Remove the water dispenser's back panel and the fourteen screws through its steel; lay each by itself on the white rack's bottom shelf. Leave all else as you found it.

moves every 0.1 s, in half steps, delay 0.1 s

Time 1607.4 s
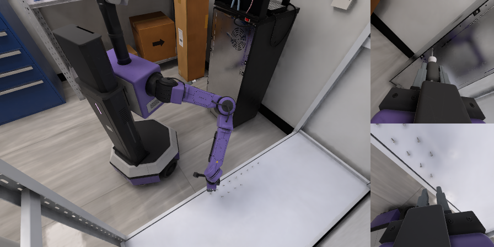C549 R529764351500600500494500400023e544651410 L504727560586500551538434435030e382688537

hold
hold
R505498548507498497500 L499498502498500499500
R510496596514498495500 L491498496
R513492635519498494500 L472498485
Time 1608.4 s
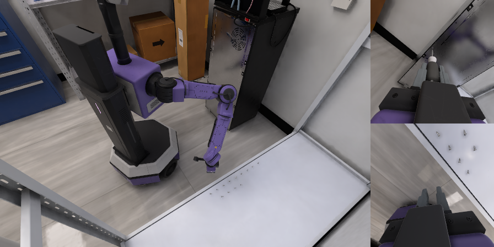C549 R532762383504599516496516401023e546643424 L498727557586501551545453424030e377688537

R515488654522496494500 L465494487587498550500
R516488652522496494500 L428488477551496529500
R515486654523498492500 L400470492521492512500
R513486653523498492500 L391452518508488503500e399470514
R512484654525496493500 L391438542503482500500e400460516
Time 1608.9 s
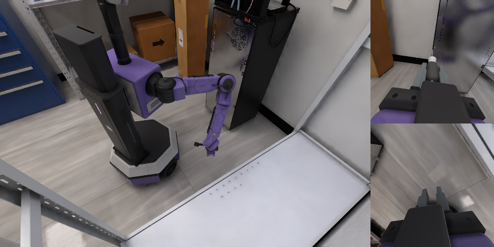C549 R535760413509595530500530405023e545635435 L487725555585501553553505415030e369687538

R513484653524496495500 L393432553501480498500e404454517
R513482653522496494500 L394428559501480498500e408446518
R513480653522496494500 L394428562501480498500e412440516
R509478652522496494500 L394426562501480498500e416432514
R509476652522496494500 L394426562500478497500e419426510
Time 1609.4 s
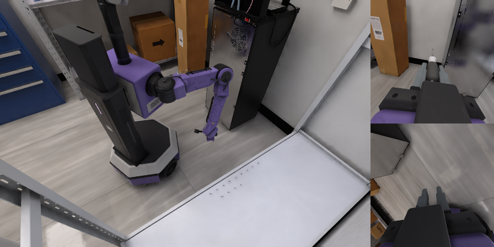C549 R537756444512589544504544410023e542629444 L466711565577501563563506423030e349678541

R509474652523498492500 L392426561500478497500e423420508
R508472653523498492500 L391428562500478497500e425414505
R506470652523496492500 L393428563501480498500e428410500
R505468651524496495500 L394428562501480498500
R506466650524496495500 L394426562501480498500
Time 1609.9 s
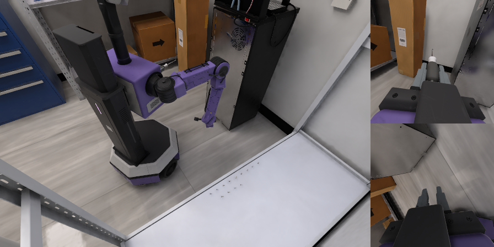C549 R539751474515580558508557418023e538624452 L444697577568501574573505432030e334662543

R503466650522496494500 L397430557501480498500
R503462650523496492500 L425448542
R501460649523498492500 L457470526
R500458648523498492500 L482486512500496497500
R500458648522498494500
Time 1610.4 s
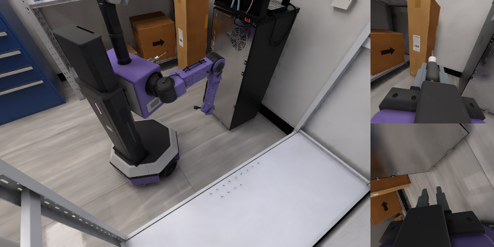C549 R539744504517570570513568428023e533622459 L429687585560500580580506440030e324645541

R500456648524496495500 L497498500501498498500
R498456646525496493500
R498456646523496492500 L500500500
R498456646523498492500
R498454646522496494500
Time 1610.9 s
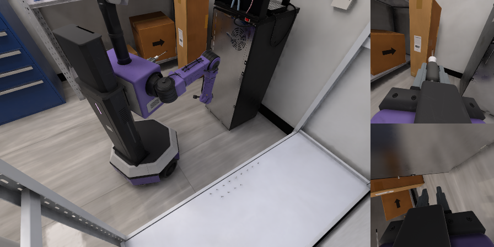C549 R539737530518559579517577439023e528623466 L429687586560500580580505441030e323644541

R496454645522496494500
R498454644522496494500
R497454641522498494500
R498460626522498494500
R499466608519498494500
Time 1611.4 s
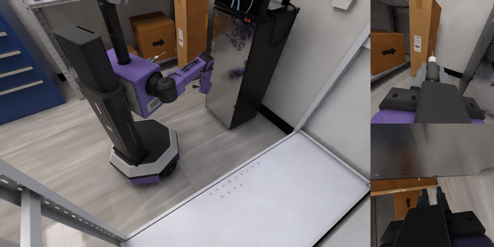C549 R539727562518544588522585453023e522629473 L429687586560500580580505441030e323644541

R499476570
hold
hold
hold
hold
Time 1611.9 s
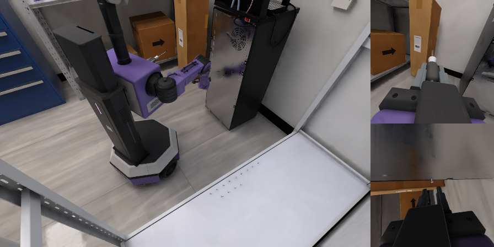C549 R538723574518538591525588459023e518634476 L429687586560500580580505441030e323644541

R506514526
R511524550
R513528561
R511524553
R509514536
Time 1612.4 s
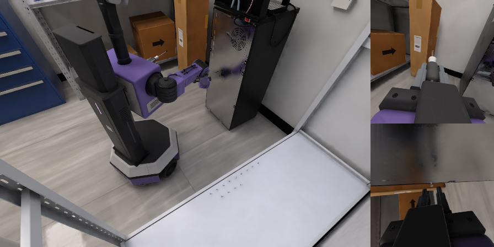C549 R540727581518537591525588459023e516642477 L429687586560500580580505441030e323644541

R505510521
R505504511
hold
R500500503
hold
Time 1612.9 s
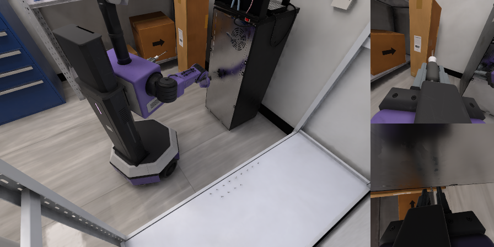C549 R541728585518537591525588459023e513649477 L429687586560500580580505441030e323644541

hold
hold
R500500500500500500477
hold
hold
hold
